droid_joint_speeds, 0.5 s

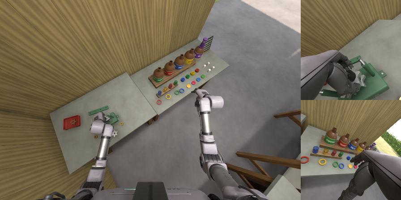R joints 5 15 100 13 -68 3, 514 -351 219, 0 0 -100, 100 0 0, 96, tips 15 -12 123, 26 105 124, 5 106 125, -16 106 122, -40 102 103. L joints -16 9 98 -18 -53 47, 376 382 112, 0 0 -100, -81 -58 0, 44, tips 15 -17 124, 23 -76 126, 5 -76 126, -13 -69 122, -33 -69 110. Torso joints 706. Base. Camera 216 0 954, 36 0 -93, 0 -100 0

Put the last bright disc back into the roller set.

[0.00, 0.00, 0.00, 0.00, 0.00, 0.00, 0.00, 0.000, 0.000, 0.000, 0.000, 0.000, 0.000, 0.000, 0.000, 0.000, 0.000, 0.000, 0.000, 0.000, 0.000, 0.000, -0.12, 0.00, 0.39, 0.04, -0.26, -0.07, 0.30, 0.000, 0.025, 0.000, 0.002, -0.022, 0.000, 0.000, -0.028, 0.001, -0.003, -0.038, 0.000, -0.009, -0.036, -0.002, 0.000, 0.000, 0.000, 0.000]
